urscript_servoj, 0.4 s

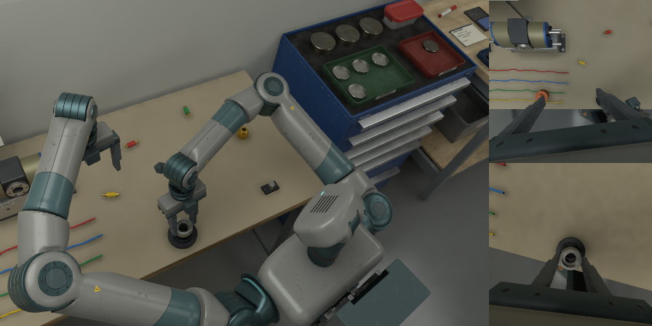R joints 107 -2 -93 105 -69 81 -75, 396 140 72, -12 0 -99, 0 -100 0, 55. L joints 140 46 -117 95 -56 98 -137, 551 321 287, 0 0 -100, 0 -100 0, 128. Torso joints 579. Camera -69 527 1316, 35 -45 -82, -62 -77 15
servoj([1.8600, -0.0294, -1.6170, 1.8333, -1.1961, 1.4117, -1.3157]) # right
rq_move(145) # right
servoj([2.4460, 0.7947, -2.0480, 1.6504, -0.9808, 1.7185, -2.3868]) # left
rq_move(0) # left
set_torso([0.579])

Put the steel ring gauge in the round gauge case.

servoj([1.8543, -0.0318, -1.6223, 1.8359, -1.2026, 1.4067, -1.3121]) # right
rq_move(165) # right
